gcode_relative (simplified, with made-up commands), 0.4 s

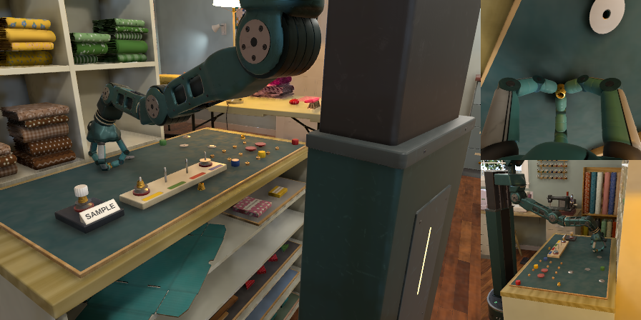R 725 50 789, 0 0 -100, -91 -41 0, 15, tips 0 -16 136, 13 8 136, -14 8 136. Base. Camera -282 418 1145, 69 -65 -32, -68 -73 -1

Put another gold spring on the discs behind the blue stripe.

G91 G1 X-0.3 Y0.1 Z39.4 A0.0 B0.0 C0.0 S0.6
